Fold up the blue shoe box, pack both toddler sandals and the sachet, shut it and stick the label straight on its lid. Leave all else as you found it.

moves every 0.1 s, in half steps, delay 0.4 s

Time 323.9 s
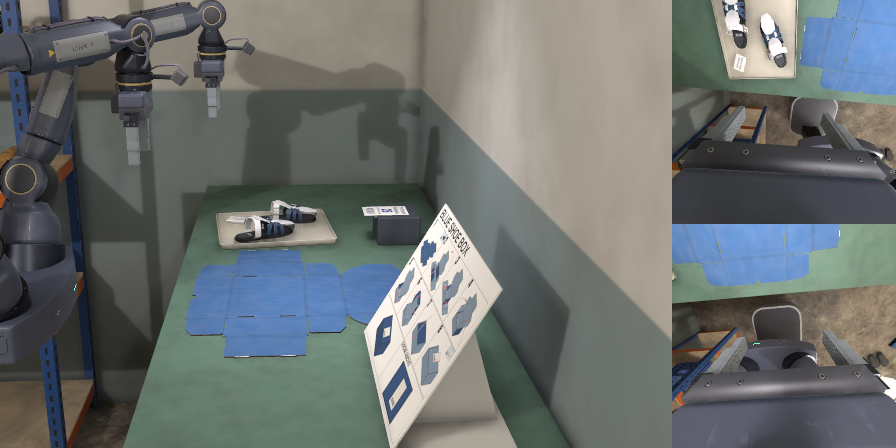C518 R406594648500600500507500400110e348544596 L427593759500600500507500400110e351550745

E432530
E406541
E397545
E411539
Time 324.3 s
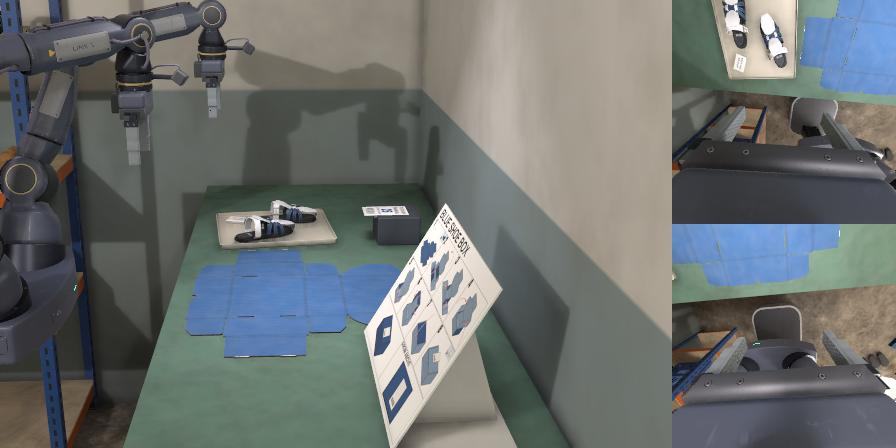C518 R406594648500600500507500400110e348544596 L427593759500600500507500400110e351550745

E441526
hold
hold
hold
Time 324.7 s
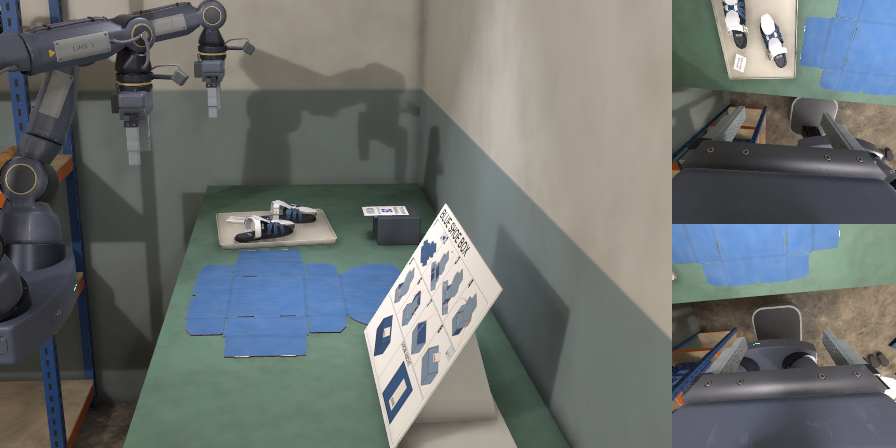C518 R406594648500600500507500400110e348544596 L427593759500600500507500400110e351550745

hold
hold
hold
R535530484500500496460 L523530490500500496460
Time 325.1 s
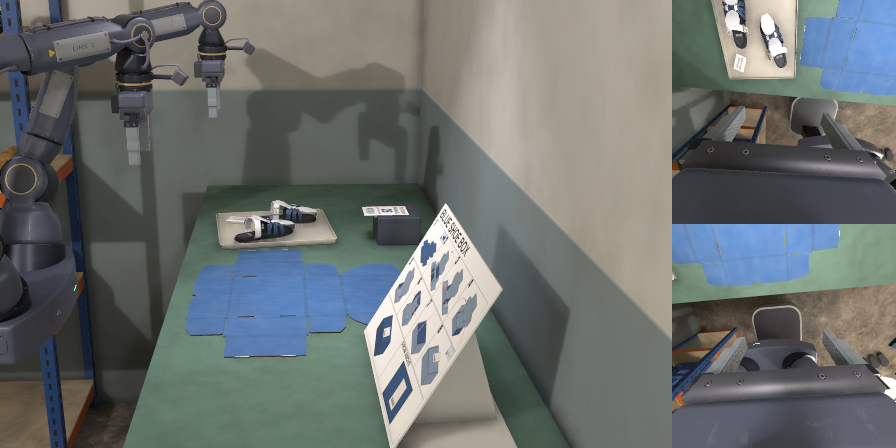C518 R406594648500600500507500400110e348544596 L427593759500600500507500400110e351550745

R572562469501500492460 L547562481501500492460
R591578460501500490460 L560580476501500490460
R589576462501500488460 L558576476501500488500
R587576462501500488460 L556574476501500486500
R589576462501500488460 L558576476501500488460
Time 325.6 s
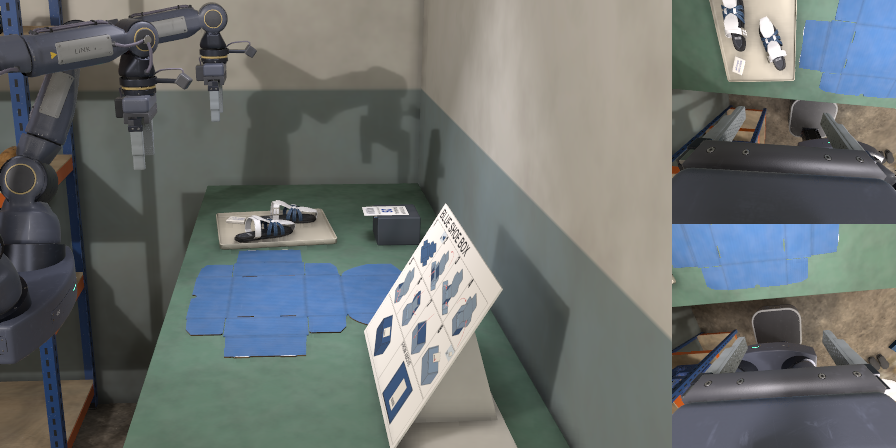C518 R413600645502600500507500400105e350545596 L431599757502600500507500400110e353551745

R591576462501500486460 L558576476501500488460
R593576462501500486460 L558576476501500488460
R593576460501500486467 L558576476501500488460
R591574462501500488500 L558576478501500488460
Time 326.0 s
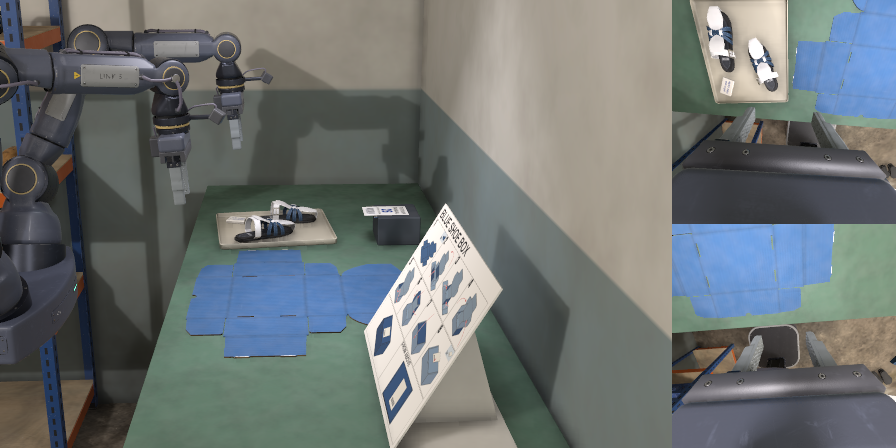C518 R432616637509600501507500400048e359547598 L444615753510599501507500400070e360553744

R589574462501500488500 L558574478501500488462
R589576462501500488500 L558574478501500488500
R591576462501500486500 L560576476501500488500
R591574464501500486500 L558574478501500488500
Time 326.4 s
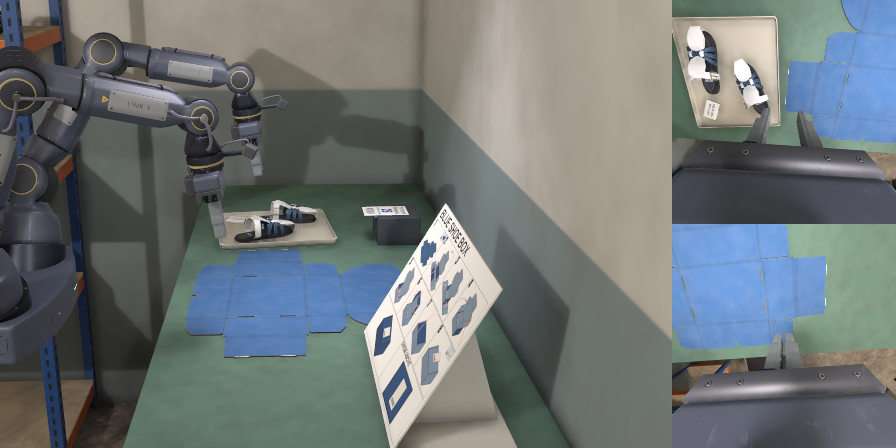C518 R451632630518598501507500400000e371552600 L456632748518598501507500400023e369558743

R591574462501500486500 L558574478501500488500
R593576462501502488500 L558576478501500488500
R591576462501502488500 L558576476501500486500
R585570466501500488500 L554570478501500488500
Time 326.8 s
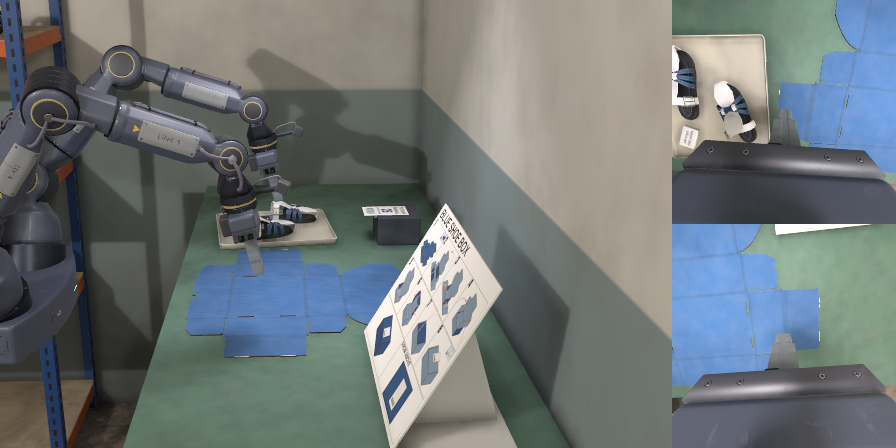C518 R469648622525597502507500400000e385561600 L469648743525597502507500400000e379566742

R554542478 L533542486
R523516492
hold
R496496502500500498500 L496496500500500498500
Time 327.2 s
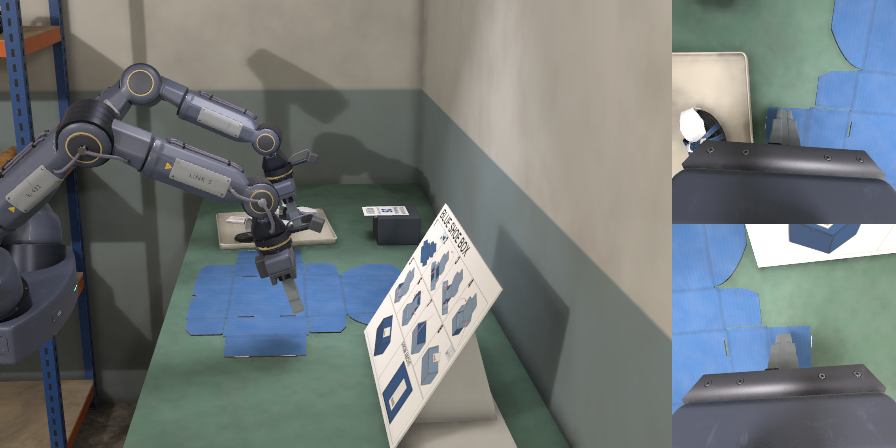C518 R488664615532595502507500400000e398576600 L481664739533594502507500400000e390576739

R498498500
hold
hold
hold
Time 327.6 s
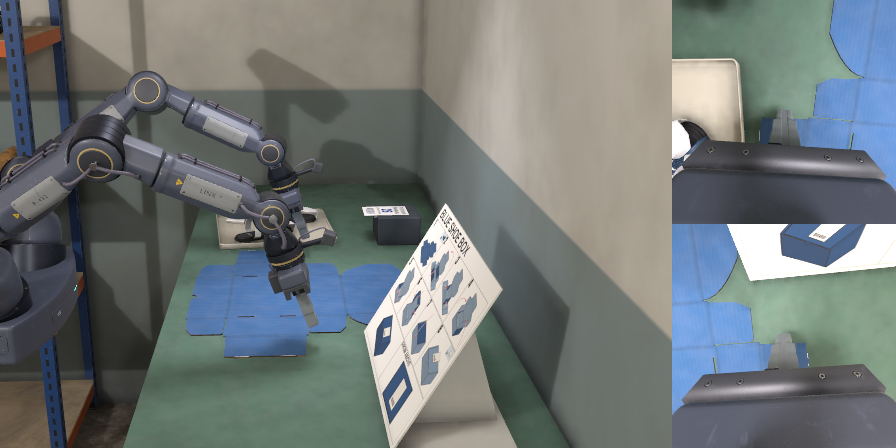C518 R491666613534594502507500400000e400578599 L482665738534594502507500400000e391577738

R498496500
L496496500
R498496502
hold
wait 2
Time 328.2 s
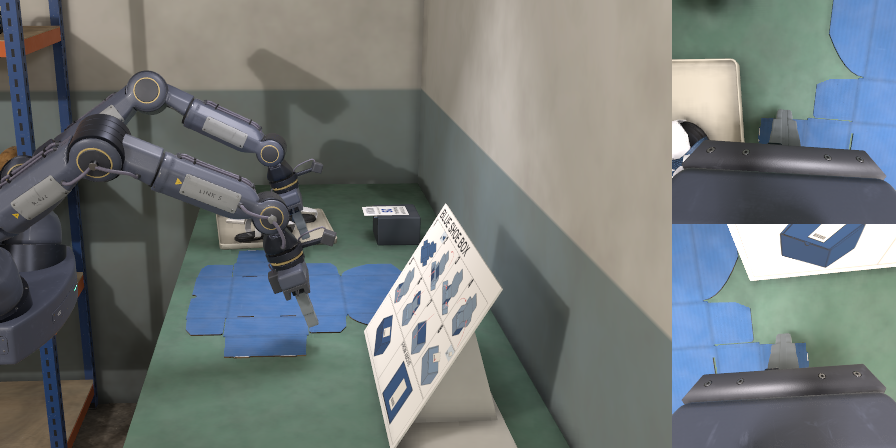C518 R491666613534594502507500400000e400578599 L482665738534594502507500400000e391577738

R506528500 L506530502
R512556501 L512558503
R506558500 L506558500
R494532500 L496532500
R484516499 L484516499
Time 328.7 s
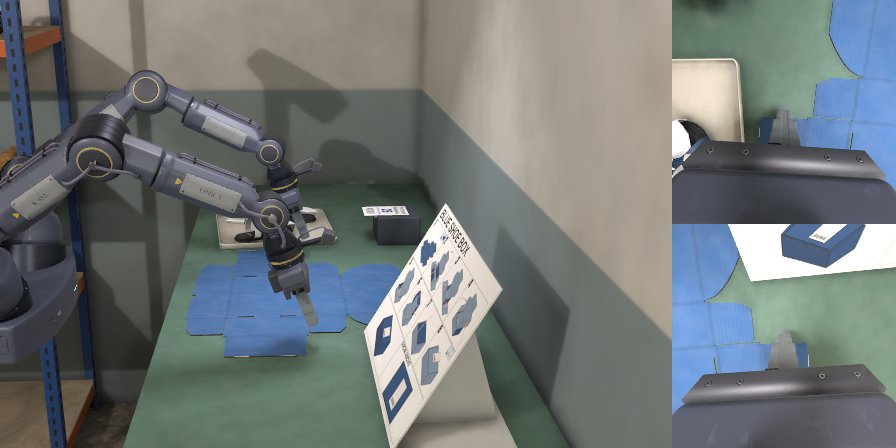C518 R491666614534594502507500400000e401579600 L482665738534594502507500400000e392578738

R480510499 L480510501
R468504498 L468504498500500502500
R450502497500500504500 L452500497500500504500
R424504495499500508500 L428500495500500506500
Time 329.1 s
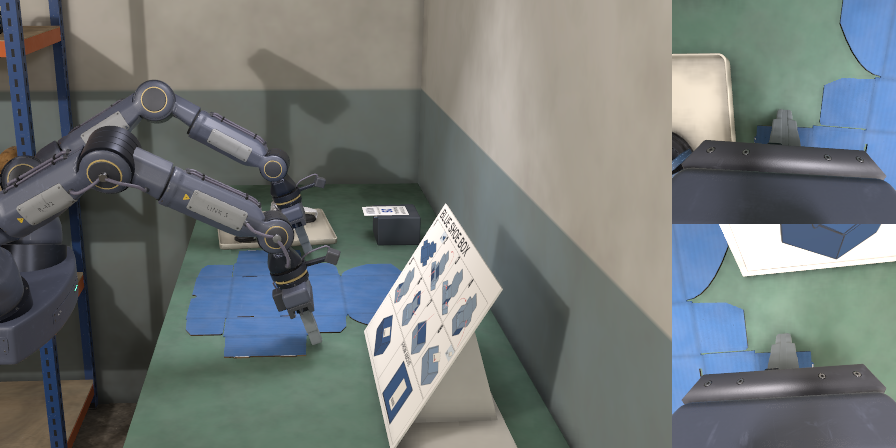C518 R492676614534594502507500400000e403583600 L483676738534594502507500400000e394582738

R408504494499500512500 L412500494499500508500
R398504493499500512500 L400500493499500510500
R398504495499500514500 L402500493499500510500
R396504495499500512500 L400502493499500512500
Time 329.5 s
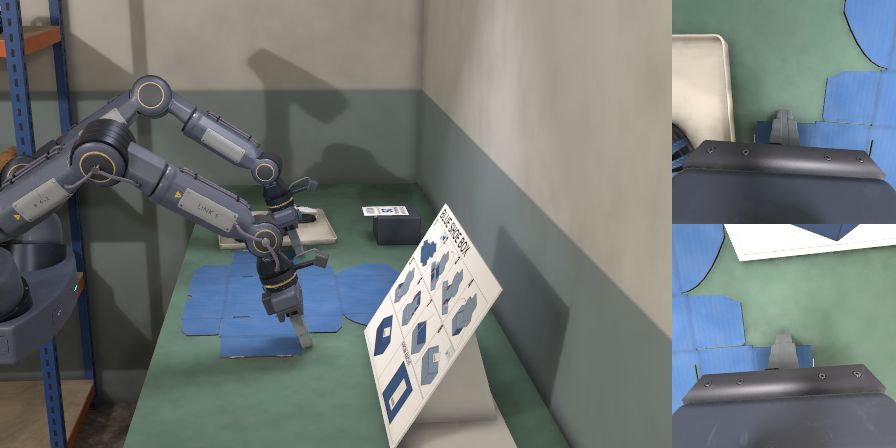C518 R485676613534594502507500400000e399577599 L476677738533595502507500400000e390576739

R398504495499500512500 L404500493499502512500
R408504494499500512500 L414502494499502510500
R426504495499500512500 L432502495499500508500
R454502497 L456500497
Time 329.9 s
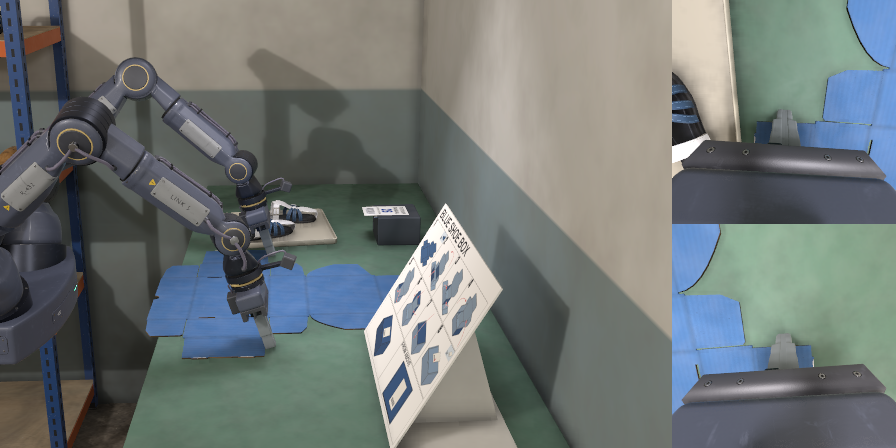C518 R466677612528596502507500400000e391567597 L457677737528596502507500400000e381566739

R470502498500500506500e493498489 L472500498500500504500
R484502499 L486500499
hold
hold
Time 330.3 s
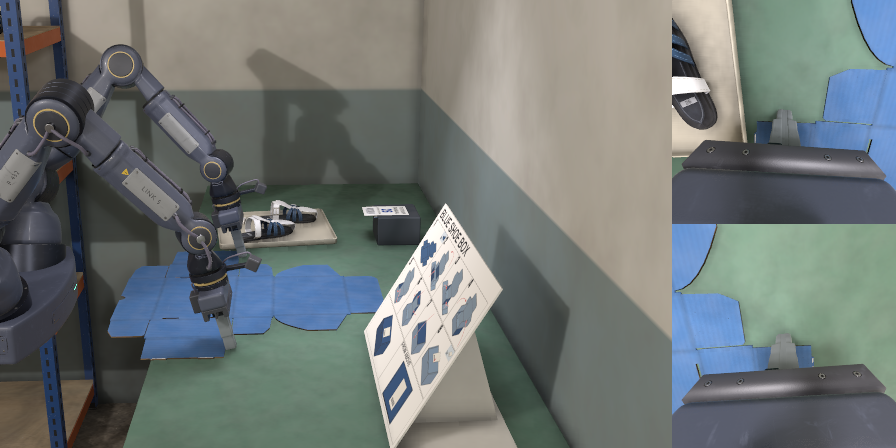C518 R450677611524597501507500400000e384562596 L441677736523597501506500400000e375561740

hold
R492464528500486504540 L511482493492500503500
R484430555498466506540 L521466487484502505500
R469434580494442506540 L523466488476502506500
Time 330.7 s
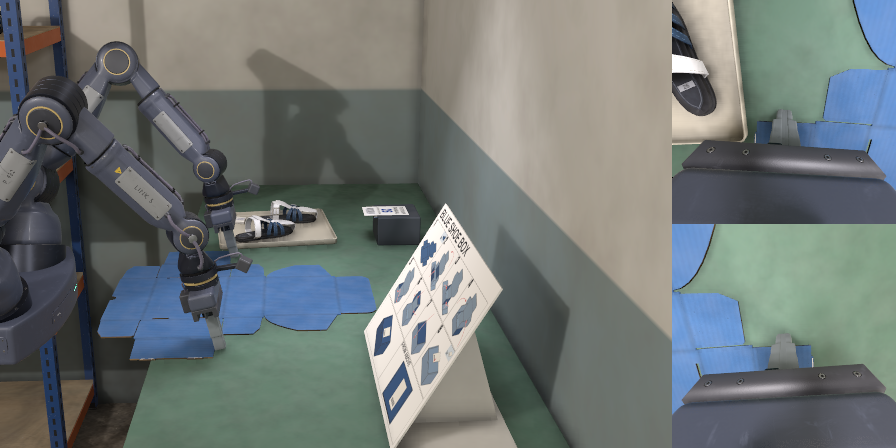C518 R447677611522598501507500400000e383561595 L439677736521598501506500400000e374561740

R450466591492422505540 L517480487469504508500
R441492594491414507540 L515492487465504508500
R439494596491410509540 L513496487465504508500
R437494596489412509540 L511498489465502508500
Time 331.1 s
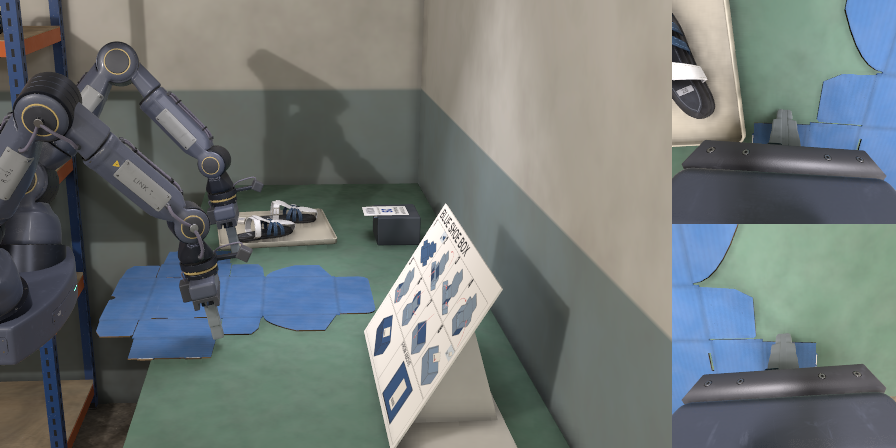C518 R445668618519598503522499403003e379558595 L441673734519598494506493400000e373562745

R438494594489412507532 L509500487465502508500
R438494594491412509500 L509500487465504508500
R440500590491414509500 L509504485465504508500
R451532573493430508500 L507514484465502508500
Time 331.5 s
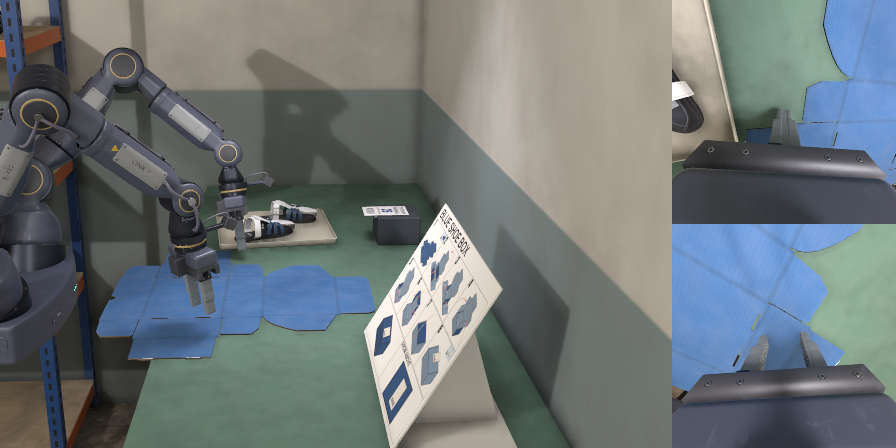C518 R433666637510599505574496433061e379557598 L445671731512595471504470405000e375569755

R462564554496446506500 L505522482470502506500
R478558529498472504500 L503516488482502503500
R491534509 L500504494492500499500
R496520498
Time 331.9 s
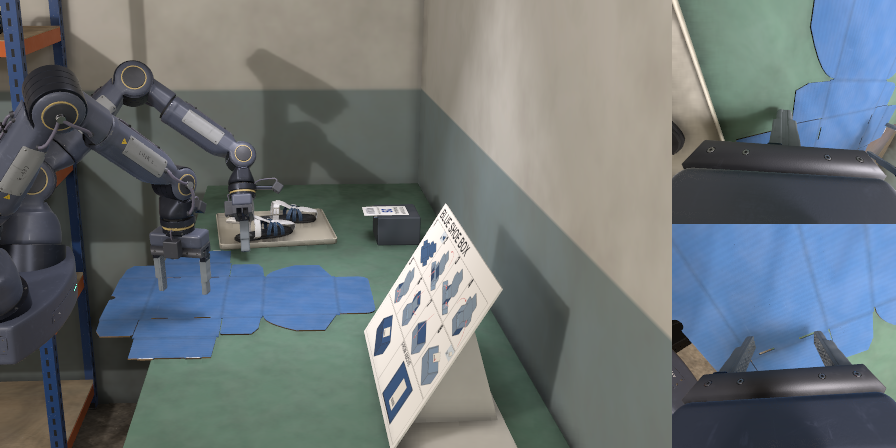C518 R421666656502600502599498489086e385560606 L447672729506585448505448415000e379580763

R498518498500500498500
R498512498501500490500
R500510498501500482500
R500508498501500478500
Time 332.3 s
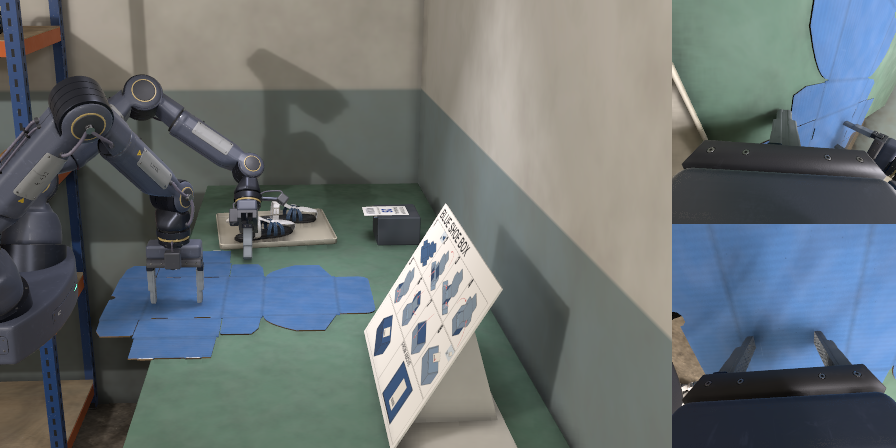C518 R417676662500600500600500507086e390565611 L448675727504579438505438422000e380584765

R500508498501500480500 L500500496498500500500
R500510498501500486500 L501500482488500499500
L500498468478500499500
L501498458482500499500
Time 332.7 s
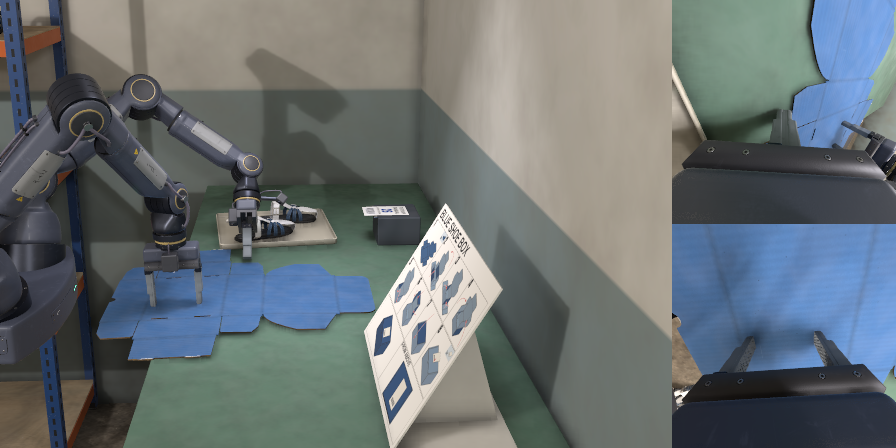C518 R417676662508600500599492507085e387561613 L447675727505579438505438422000e380584765

R500512498500500500500 L501494454
R500514498501500508500 L501484460
R500514498501500516500 L498474466498502500500
R500516498499500518500 L500468476
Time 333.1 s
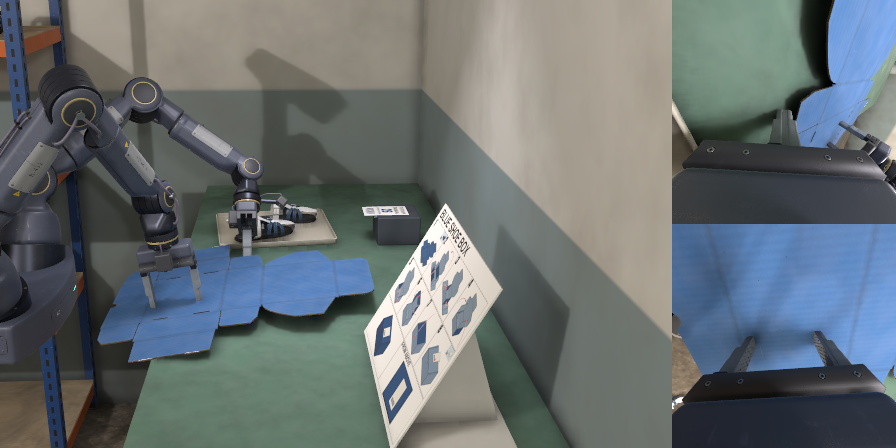C518 R417676662515599501599485507085e385560614 L448675723505572431505431428000e381588767

R500516498499500516500 L500464476
R500514498499500510500 L501456462
L502454444
L503464426
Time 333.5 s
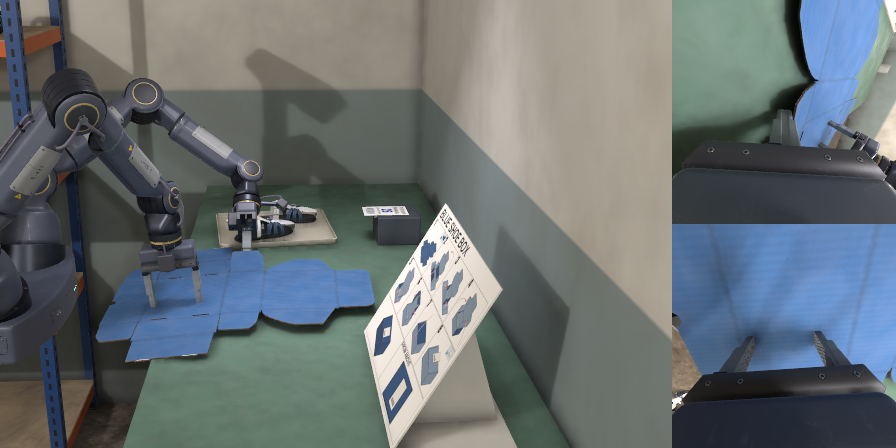C518 R417676662506600501600494507085e389563611 L448672717505571430505430429000e381586765

L506484418
L506508418
L503528426
L502540446
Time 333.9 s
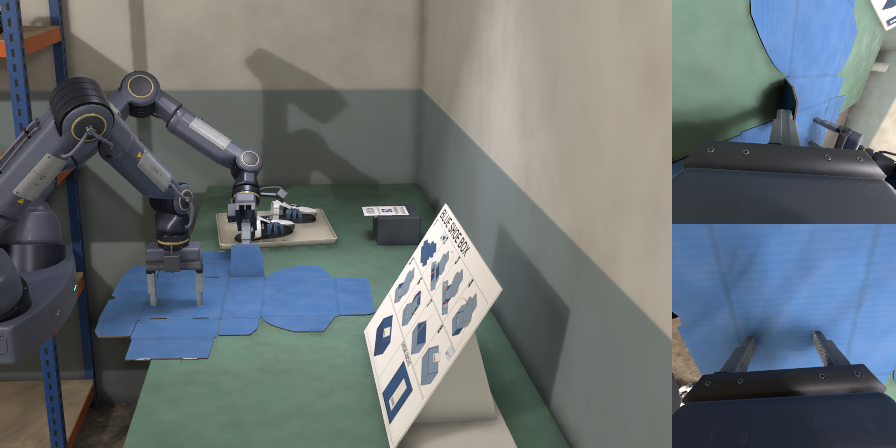C518 R417677662500600500600500507085e391565611 L449664708505571430504430429000e381580761

L500540464
L499534478
L499526488
L498514494
